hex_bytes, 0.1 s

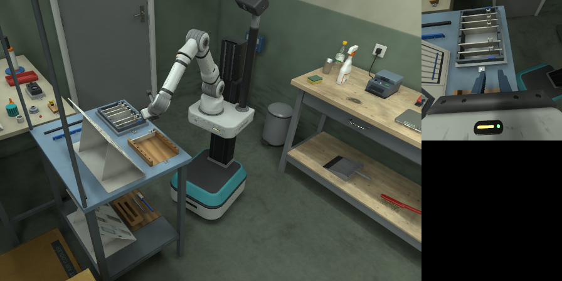R -276 962 1431, -44 74 51, 76 0 65, 27. Base. Camera 1071, 4 60 80, 100 -7 0

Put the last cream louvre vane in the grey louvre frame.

740801737800800800C16800800800
